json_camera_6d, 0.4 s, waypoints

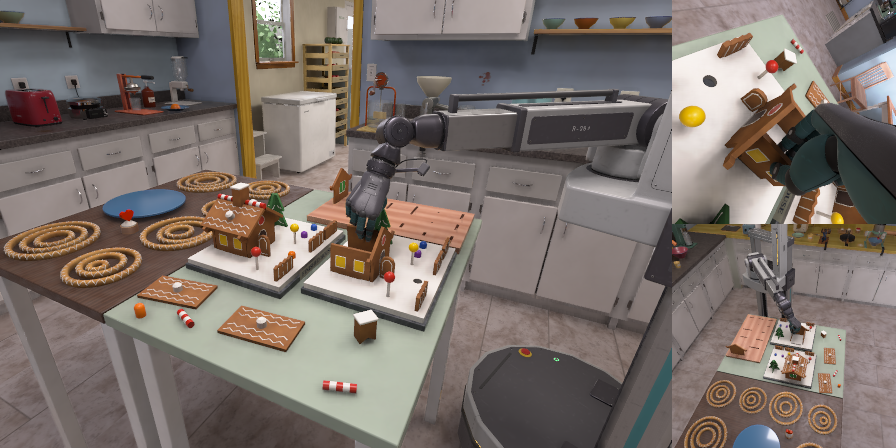R 69 21 867, -13 76 64, -40 55 -73, 3, tips 16 38 122, 24 56 121, 6 55 124, -8 29 64, -17 31 56. Base. Camera 452, 1 -91 -41
{"arm": {"position": [0.069, 0.021, 0.867], "rotation": [0.906, 0.352, -0.235, -0.402, 0.547, -0.734], "gripper": 0.003, "thumb": [0.016, 0.038, 0.122], "index": [0.024, 0.056, 0.121], "middle": [0.006, 0.055, 0.124], "ring": [-0.008, 0.029, 0.064], "little": [-0.017, 0.031, 0.056]}, "base": [0.000, 0.000, 0.000]}

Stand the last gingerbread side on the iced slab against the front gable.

{"arm": {"position": [0.070, 0.023, 0.870], "rotation": [0.901, 0.360, -0.242, -0.406, 0.503, -0.763], "gripper": 0.000, "thumb": [0.017, 0.050, 0.118], "index": [0.023, 0.051, 0.121], "middle": [0.006, 0.048, 0.120], "ring": [-0.008, 0.029, 0.062], "little": [-0.016, 0.031, 0.057]}, "base": [0.000, 0.000, 0.000]}
